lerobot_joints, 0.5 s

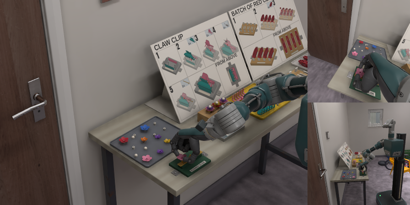R joints 57 23 -80 121 17 -92 108, 466 97 43, 14 37 -92, 97 -23 5, 10, tips 18 28 107, 18 64 108, 7 43 70, -10 40 62, -22 40 57. Torso joints 629. Camera -207 1178 1056, 49 -69 -53, -82 -57 -2
{"j1.pos": 56.6, "j2.pos": 22.6, "j3.pos": -80.2, "j4.pos": 121.2, "j5.pos": 16.6, "j6.pos": -91.6, "j7.pos": 107.8, "grip.pos": 10, "thumb_x.pos": 17.7, "thumb_y.pos": 28.4, "thumb_z.pos": 106.8, "index_x.pos": 17.5, "index_y.pos": 63.5, "index_z.pos": 108.4, "middle_x.pos": 6.6, "middle_y.pos": 43.4, "middle_z.pos": 70.0, "ring_x.pos": -10.0, "ring_y.pos": 40.4, "ring_z.pos": 62.4, "little_x.pos": -21.6, "little_y.pos": 39.9, "little_z.pos": 56.5, "t1.pos": 628.6}

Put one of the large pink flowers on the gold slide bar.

{"j1.pos": 57.2, "j2.pos": 21.0, "j3.pos": -81.0, "j4.pos": 119.6, "j5.pos": 17.1, "j6.pos": -93.9, "j7.pos": 106.5, "grip.pos": 8, "thumb_x.pos": 17.4, "thumb_y.pos": 29.5, "thumb_z.pos": 105.6, "index_x.pos": 17.9, "index_y.pos": 60.9, "index_z.pos": 107.4, "middle_x.pos": 6.5, "middle_y.pos": 43.3, "middle_z.pos": 70.7, "ring_x.pos": -10.1, "ring_y.pos": 40.0, "ring_z.pos": 62.9, "little_x.pos": -21.3, "little_y.pos": 40.0, "little_z.pos": 56.5, "t1.pos": 628.6}
